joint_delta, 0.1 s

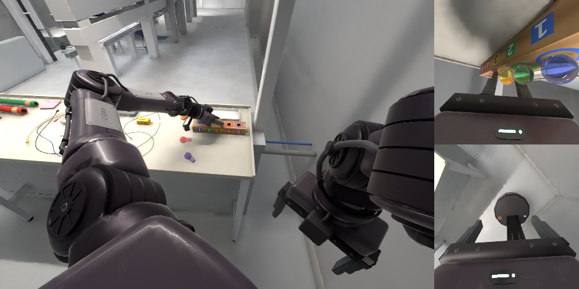R joints 146 6 -106 117 -52 45 -151, 303 54 242, 0 0 -100, 0 -100 0, 110. L joints -57 99 19 70 1 29 91, 564 602 57, 76 -21 -62, 24 97 -3, 38. Torso joints 730. Camera 107 67 584, 46 55 -70, 77 -64 0

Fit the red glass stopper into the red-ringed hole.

R500500501501500500501500 L592468473516422502447500
